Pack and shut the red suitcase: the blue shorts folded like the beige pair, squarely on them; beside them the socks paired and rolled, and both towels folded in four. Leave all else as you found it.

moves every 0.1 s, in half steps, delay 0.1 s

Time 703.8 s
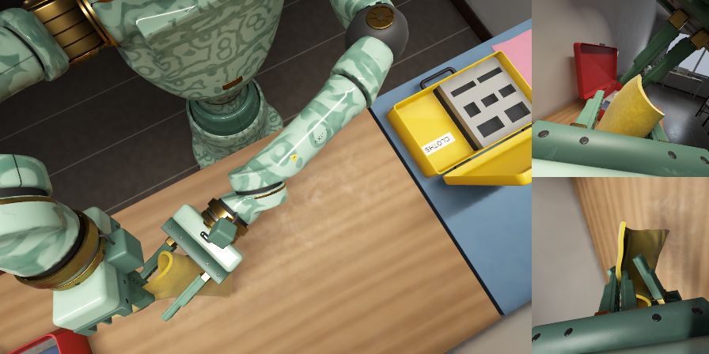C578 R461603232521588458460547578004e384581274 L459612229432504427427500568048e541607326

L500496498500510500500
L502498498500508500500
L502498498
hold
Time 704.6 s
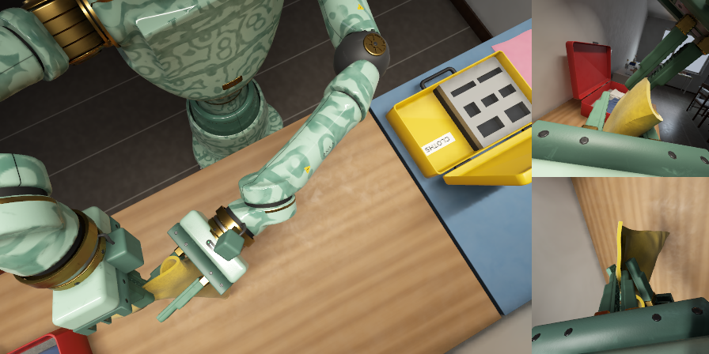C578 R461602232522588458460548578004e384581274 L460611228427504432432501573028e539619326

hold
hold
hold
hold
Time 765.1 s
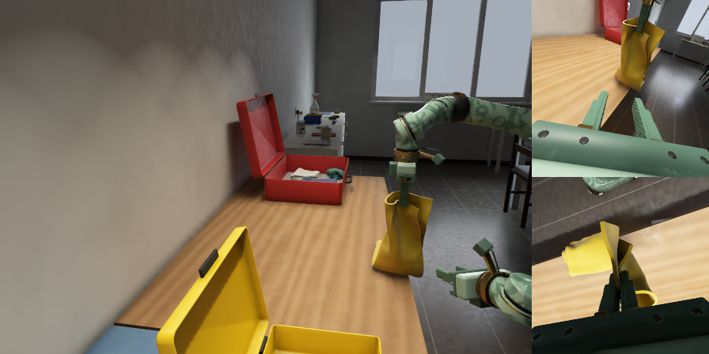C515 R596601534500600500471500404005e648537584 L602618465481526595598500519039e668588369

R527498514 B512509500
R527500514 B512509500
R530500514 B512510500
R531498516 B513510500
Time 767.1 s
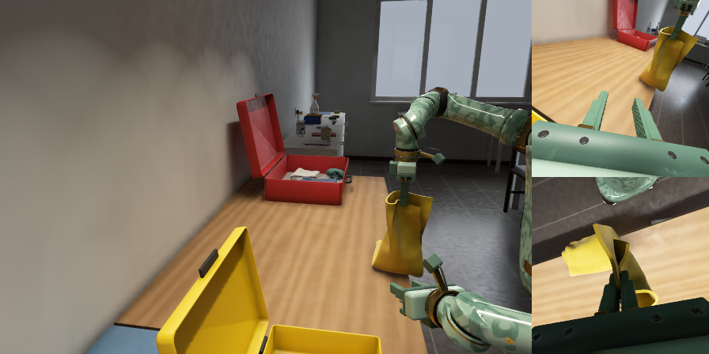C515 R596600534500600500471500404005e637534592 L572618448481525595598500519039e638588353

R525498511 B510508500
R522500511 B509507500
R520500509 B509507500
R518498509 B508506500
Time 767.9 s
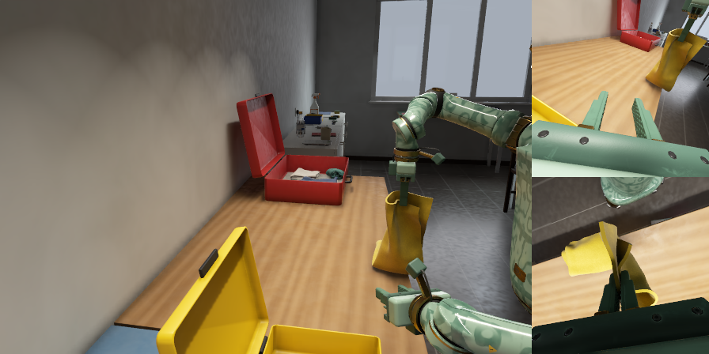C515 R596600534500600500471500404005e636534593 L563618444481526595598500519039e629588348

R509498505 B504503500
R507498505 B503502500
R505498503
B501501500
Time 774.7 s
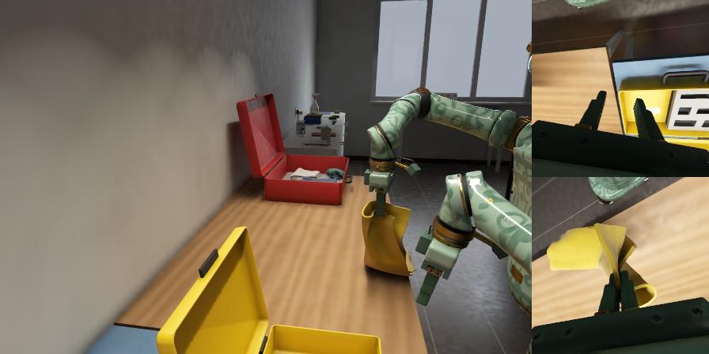C515 R577604522502600504458505409005e618533577 L575611427480597516447503415043e609573352

R472518472503508500500
R465522467503508500500
R465522467503508500500 L500500500
R465522467501508502500
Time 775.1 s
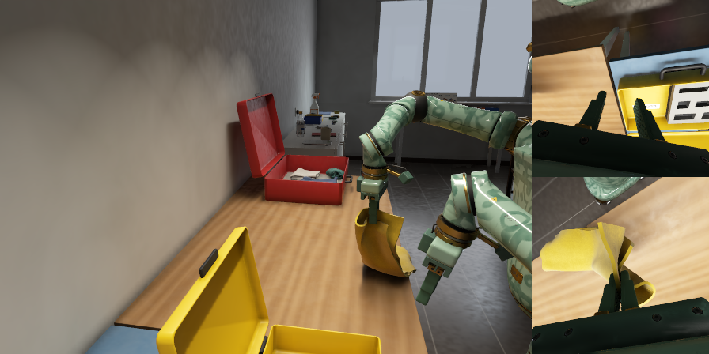C515 R570608516504600506454507411005e612535570 L575611427478596514444500417043e609573352

R465522467501510502500
R465522467500510500500
R466522465502508499500
R466522465503508500500
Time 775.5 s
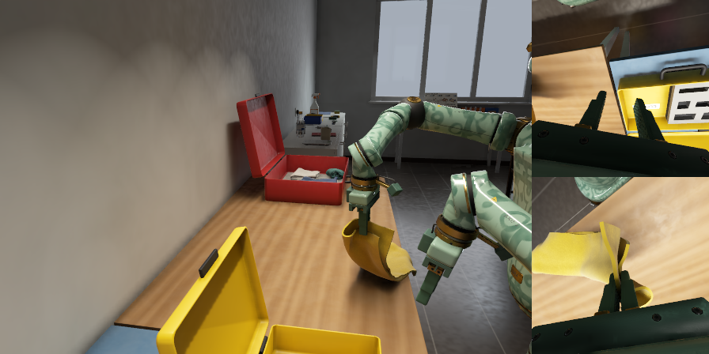C515 R563613509505600506448508415005e606539560 L575611427478596514444500417043e609573352

R466522465501508502500
R472526472
R478532477
R482534478
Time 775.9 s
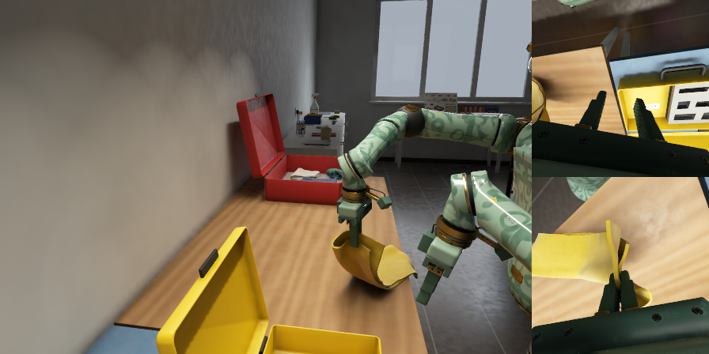C515 R556618502505600507445509417005e602544550 L575611427478596514444500417043e609573352

R484532477
R483532476
R484532477
R484534477
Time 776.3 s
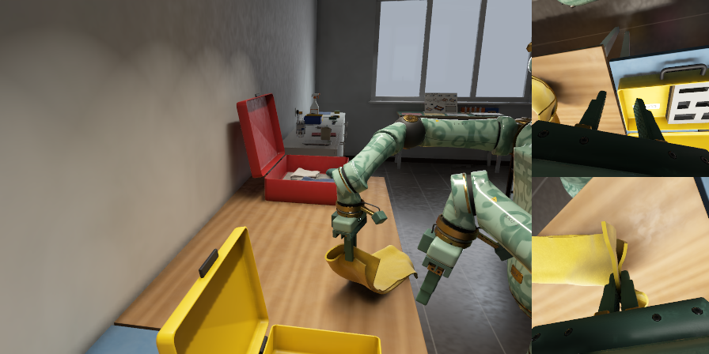C515 R552626497505600507445509417005e599550542 L575611427478596514444500417043e609573352

R484534477
R483532476
R484530477
R491518486
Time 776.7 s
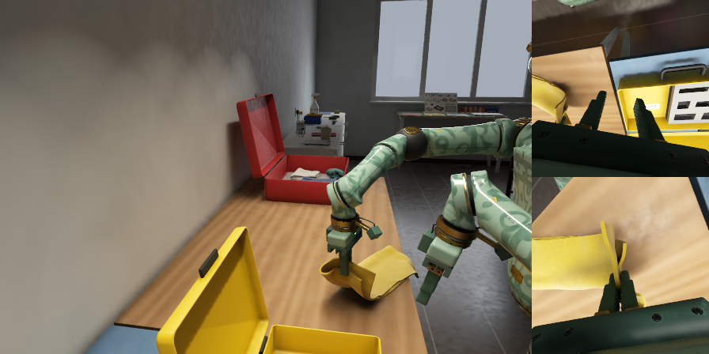C515 R549633492506600507445509417005e598557534 L575611427478596514444500417043e609573352

R497506497
hold
R501498502500502500500
hold
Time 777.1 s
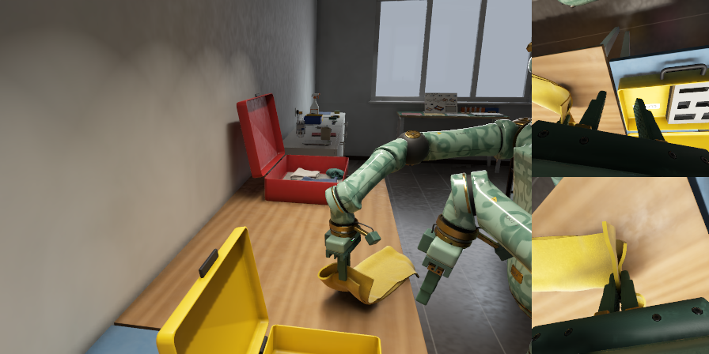C515 R548635491505600507445508417005e599559531 L575611427478596514444500417043e609573352

hold
hold
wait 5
R496514495498502501500
R492530491497506503500
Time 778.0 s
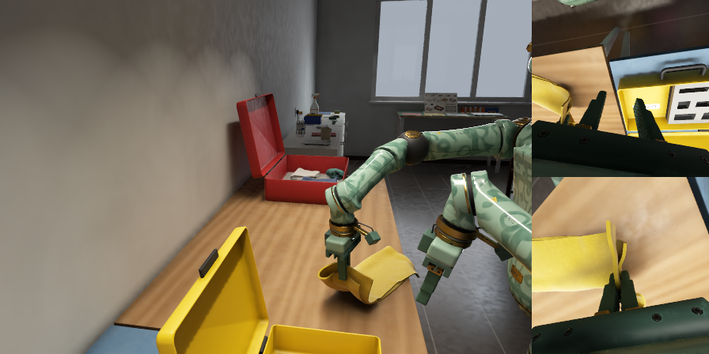C515 R548635491505600507445509417005e599559531 L575611427478596514444500417043e609573352

R491536489497506503500
R492534491498506504500
R494536489498506504500
R491536489497506503500
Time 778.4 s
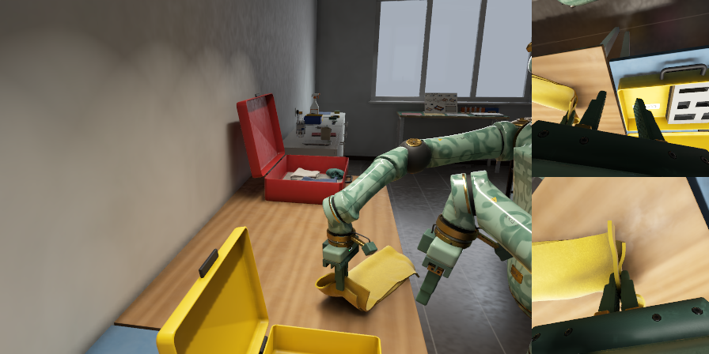C515 R546642489504600505441506419005e599565527 L575611427478596514444500417043e609573352

R493534488497506503500
R492532491497506503515
R495520494498504504509
hold
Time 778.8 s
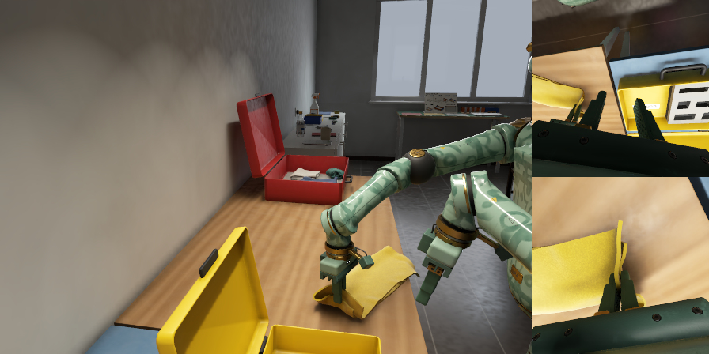C515 R544650487503600503438504422016e601571521 L575611427478596514444500417043e609573352

R501498502500500500500
R501498502500500500514
hold
hold
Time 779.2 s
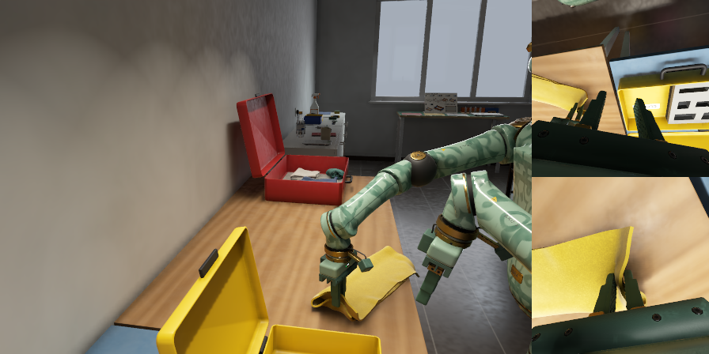C515 R544651487502600502437503422015e601572521 L575611427478596514444500417043e609573352

hold
R499498498
R495488494
R491478489
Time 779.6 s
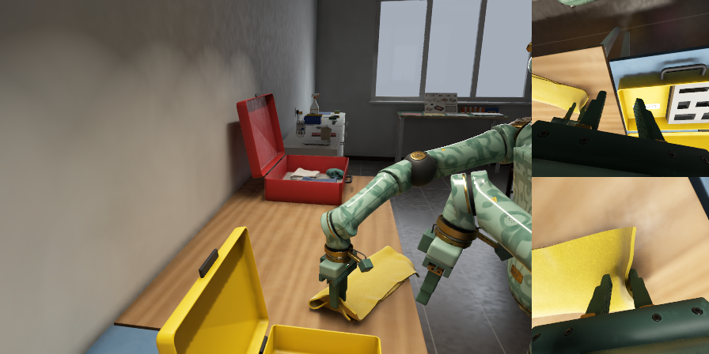C515 R544650486502600503437503422028e601572521 L575611427478596514444500417043e609573352

R490472488
R490470488500500500505
R497466500
R506460511500500500507
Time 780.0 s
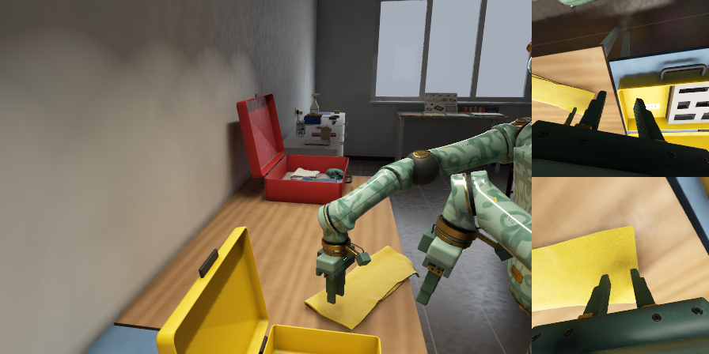C515 R542644484502600502437503422033e601570517 L575611427478596514444500417043e609573352

R512458518
R514458517500500500505e490458544
R513458515
R514456520499500498506
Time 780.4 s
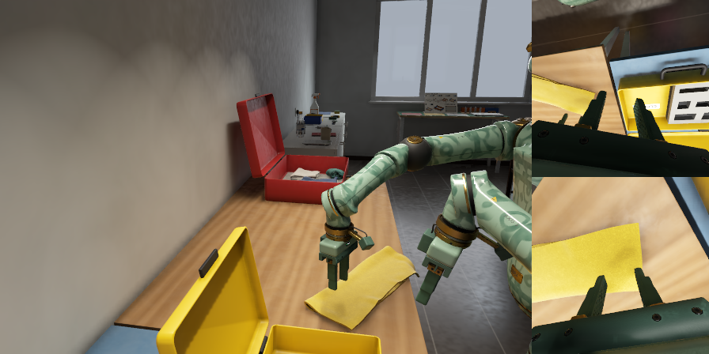C515 R544636487502600503437503422044e599562526 L575611427478596514444500417043e609573352

R528458544
R544458570500500500505
R553458581498500501500
R553458581497500500506
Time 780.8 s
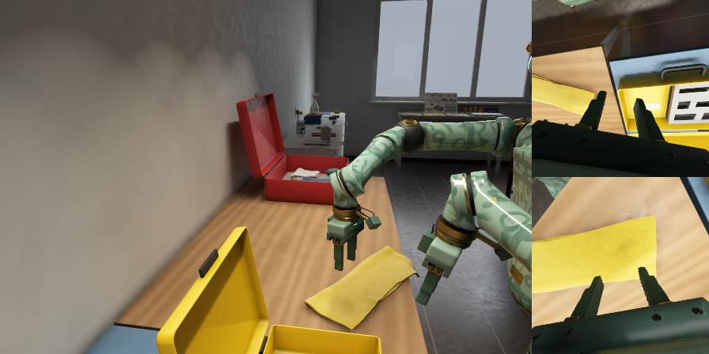C515 R550626498501600502438502422055e599553542 L575611427478596515444500417043e609573352

R553460581
R553460581499502498505
R553460581
R551462575499500498500
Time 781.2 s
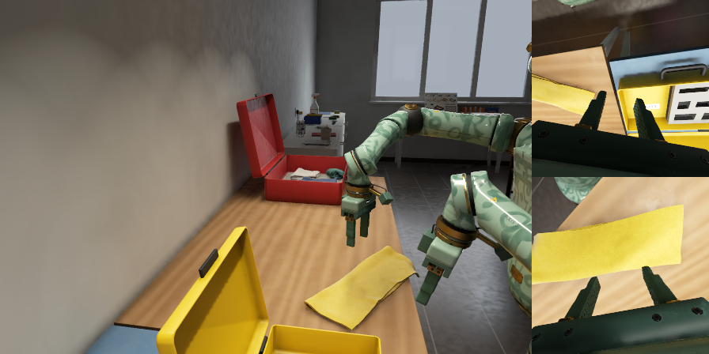C515 R561618515500600500437500422066e607544564 L575611427478596515444500417043e609573352

R532476546
R512492518
hold
R500500500
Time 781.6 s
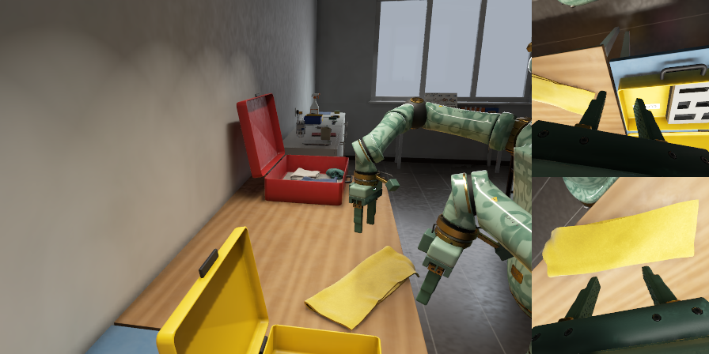C515 R566614523500600500437500422066e614541575 L575611427478596514444500417043e609573352

R503504500500500500505
R510530502
R515560503500502500500
R518572503500504500500
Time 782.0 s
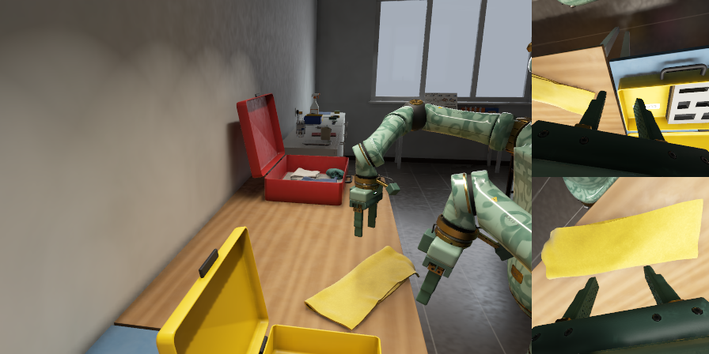C515 R568618523500600500437500422071e614542575 L575611427478596514444500417043e609573352

R518574503500504500500
R519572505498504501500
R519574505498504501504e501536502
R518572503
